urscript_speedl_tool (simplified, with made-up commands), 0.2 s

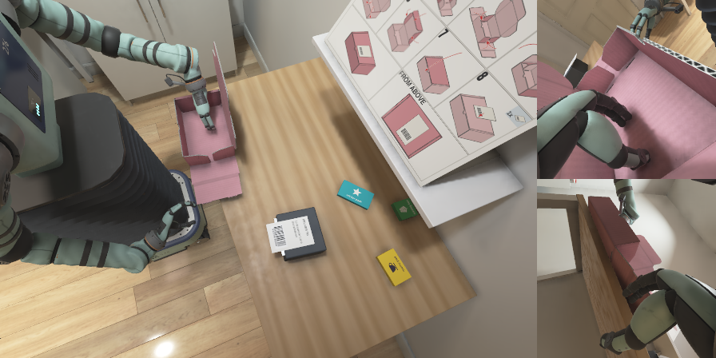R -241 817 220, 82 43 37, 10 -76 64, 56, tips 13 5 104, 18 73 105, 3 74 105. L -202 750 531, 11 99 3, -35 1 94, 45, tips 13 -11 104, 18 -69 105, 3 -68 105. Base. Camera 1506, 1 92 39, 100 -1 0

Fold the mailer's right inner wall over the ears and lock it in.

right: speedl(in_tool([0.000, 0.000, 0.000, 0.00, 0.00, 0.00]), a=5)
right: rq_move(78)
right: set_thumb([0.000, 0.000, 0.000])
right: set_index([0.000, 0.000, 0.000])
right: set_middle([0.000, 0.000, 0.000])
left: speedl(in_tool([0.000, 0.000, 0.000, 0.00, 0.00, 0.00]), a=5)
left: rq_move(122)
left: set_thumb([0.000, 0.005, 0.003])
left: set_index([0.000, 0.000, 0.000])
left: set_middle([0.000, 0.000, 0.000])
set_base([0.000, 0.000, 0.00])
